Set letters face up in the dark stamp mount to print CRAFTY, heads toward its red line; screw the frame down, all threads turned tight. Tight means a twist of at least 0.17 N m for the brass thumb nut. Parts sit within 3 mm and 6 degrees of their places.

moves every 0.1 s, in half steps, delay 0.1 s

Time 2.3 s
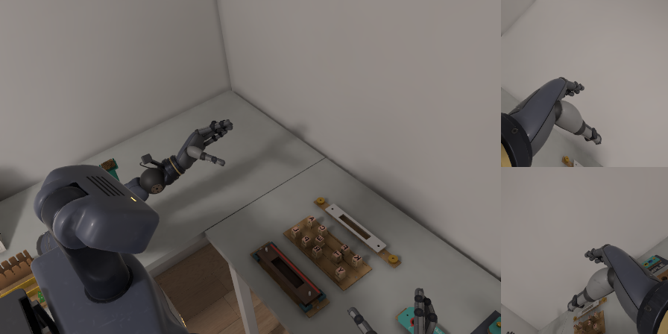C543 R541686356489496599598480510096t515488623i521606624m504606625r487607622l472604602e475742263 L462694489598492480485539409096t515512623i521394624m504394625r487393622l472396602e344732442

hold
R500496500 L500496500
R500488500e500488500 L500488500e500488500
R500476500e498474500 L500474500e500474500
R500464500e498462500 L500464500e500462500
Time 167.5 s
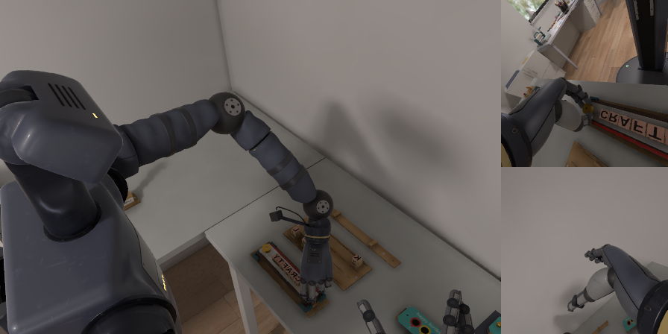C543 R540644332509497600598480491096t515488623i521606624m504606625r487607622l472604602e457700252 L511753409499600494528506596017t516470624i524437625m506439625r490457556l478458551e470651461

L502500498502608500500e535554425
L502500498502602500500t498491498e533542424
L502500498500586502500
L502498498500562502500
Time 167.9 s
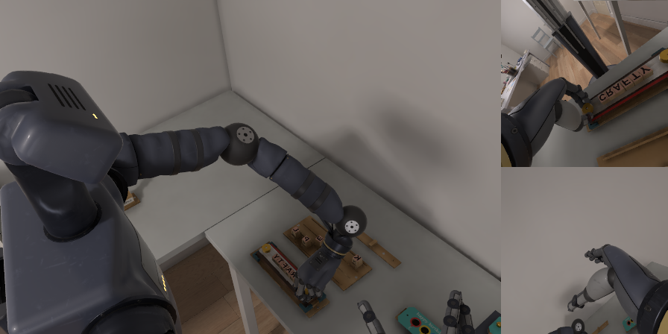C543 R540644331509496600598480491096t515488623i521606624m504606625r487607622l472604602e457700252 L511754409495600497587506549016t515470624i524437625m506439625r490457556l478458551e477662446

L502498498500530500500
hold
hold
L500498500500494500500t500494499i500503499m500503499
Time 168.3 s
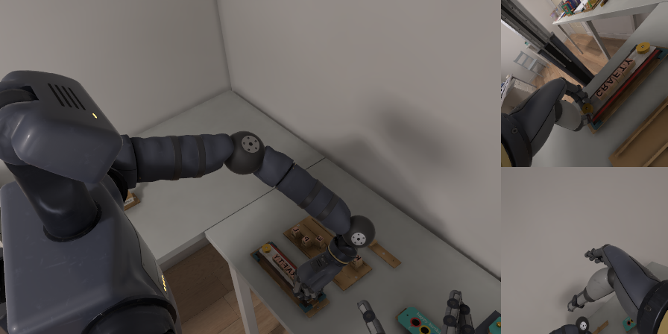C543 R540644331509496600598480491096t515488623i521606624m504606625r487607622l472604602e457700252 L511754409494600498595506531017t514470624i524437625m506439625r490457556l478458551e480663440

L500498500500482500500t500499500i500501500m500501500
L498498500500458500500t500501500i500499500m500499500
L498500500502432500500t500503500i500497500m500498500
L498500502500408500500t501504500i500496500m500496500
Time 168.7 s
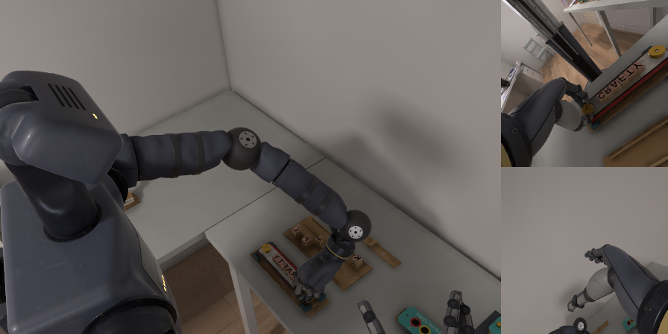C543 R540644331509496600598480491096t515488623i521606624m504606625r487607622l472604602e457700252 L511753409495600497586506551019t514471624i524436625m506437626r490457556l478458551e478663443

L499500504500392500500t501504500i500495500m500493500r500501501l500501501
L499500504500384500500t501503500r500501502
L498498500500384500500r500502506l501502505
L496498501500386498500r500501504l501501503
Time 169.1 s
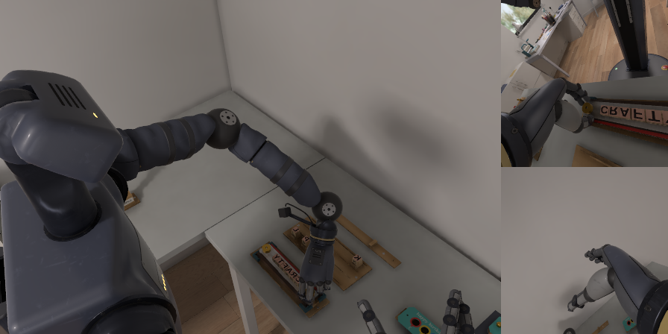C543 R540644332509496600598480491096t515488623i521606624m504606625r487607622l472604602e457700252 L511754410498600496524505597029t515475624i524431625m506431626r490458557l478459552e466662461

L496498499500390498500r500501507l500501503
L498500498498408498500m501500500r500501505l501502503
L499498496498430498500
L499500496498442500500r500500502l501501502
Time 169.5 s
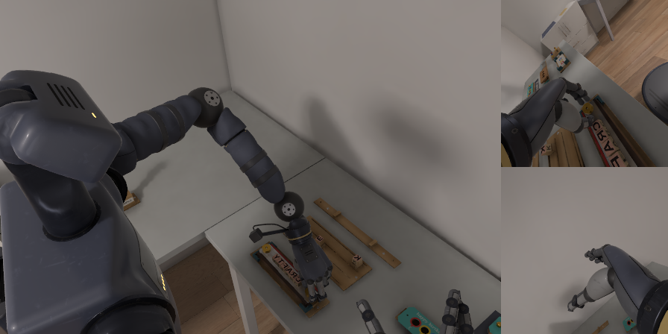C543 R539644332509496600598480491096t515488623i521606624m504606625r487607622l472604602e457700252 L510753409502600495453505588030t515476624i524431625m506430626r490460565l479462557e457654473

L500498498498446500500r500500501e552436465
L500500500500446500500l500499501e535464472
L500500502502446500500e517490484
L496502503502448500500e509500492
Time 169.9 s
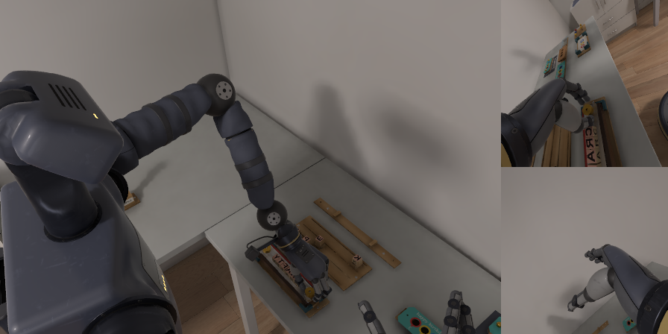C543 R540644331509496600598480491096t515488623i521606624m504606625r487607622l472604602e457700252 L510753409504600495422506562030t515476624i524431625m507430626r490460566l479462558e466642467

L496502503502448500500l500500501e502514498
L500500500500438500500e487540507
L501500496500414500500e465584518
L500500498502394502500e455624508
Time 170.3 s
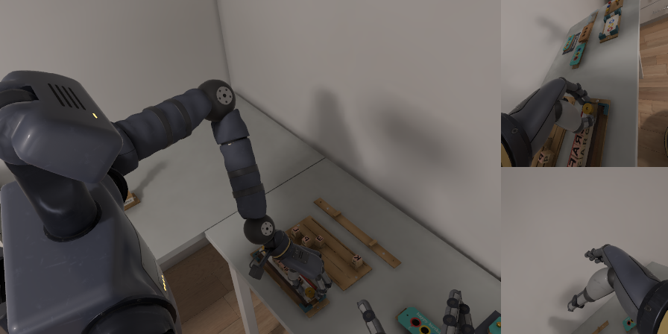C543 R540644331509496600598480491096t515488623i521606624m504606625r487607622l472604602e457700252 L511753409505600498403506522030t515476624i524431625m507430626r490460566l479461559e465646467

L496502503502386502500
L498500502502390500500
L502500498502402500500e520568441
L503500495500424500500
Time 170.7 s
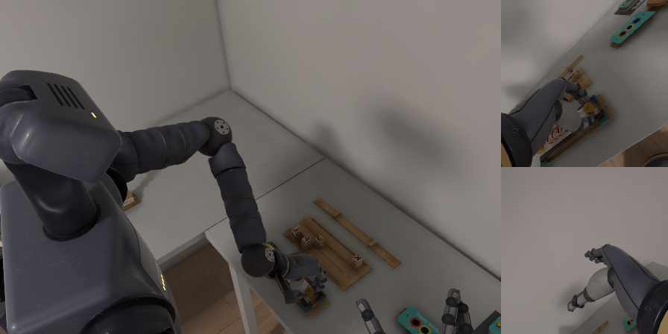C543 R539644332509497600598480491096t515488623i521606624m504606625r487607622l472604602e457700252 L509753409504600502417504445030t515476624i524431625m507430626r490460566l479461559e461669464

L504500497500456498500
L500500500502482498500
hold
hold
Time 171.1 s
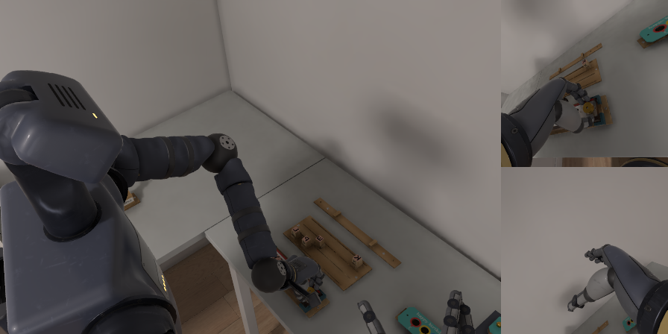C543 R540644331509496600598480491096t515488623i521606624m504606625r487607622l472604602e457700252 L510753409503600504436505424030t515476624i524431625m507430626r490460566l479461559e463676457

L502500500500500500500
hold
Lt500496500i500505500m500506500
hold
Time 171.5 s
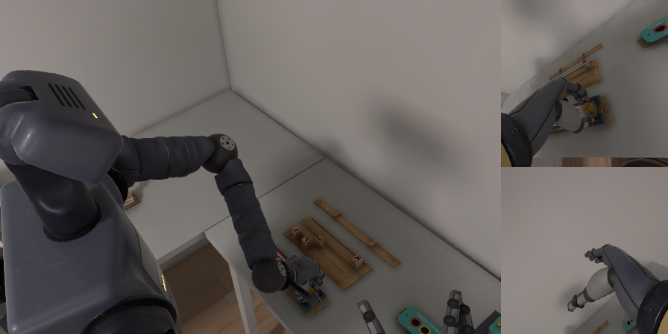C543 R540644331509496600598480491096t515488623i521606624m504606625r487607622l472604602e457700252 L510753409503600504436505424030t515476624i524431625m507430626r490460566l479461559e463676456

Li500505500m500506500
Lt500497500i500505500m500506500
Lt500497501i499500500m500506500
Lt500497500m500501499
